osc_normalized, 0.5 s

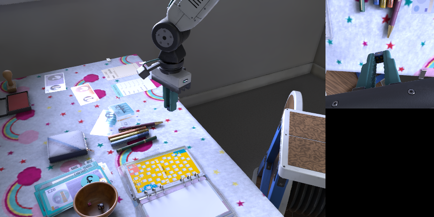R 184 -575 821, 0 -1 -100, -46 -89 0, 14. Camera 870 -342 1329, -76 -28 -58, -34 94 -1

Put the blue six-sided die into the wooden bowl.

[0.621, -0.111, 0.183, 0.003, -0.005, -0.081, 1.00]
